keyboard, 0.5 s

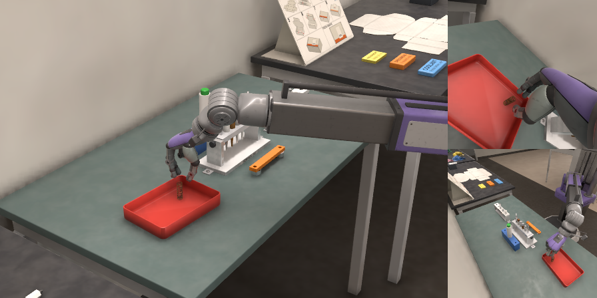R -103 752 1301, 0 100 0, -82 0 57, 25, tips 15 27 122, 24 68 123, 7 67 122, -8 32 78, -18 32 70. Base. Camera 824, 0 47 89, 100 0 0

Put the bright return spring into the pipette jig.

> d78 r40 w81 x1
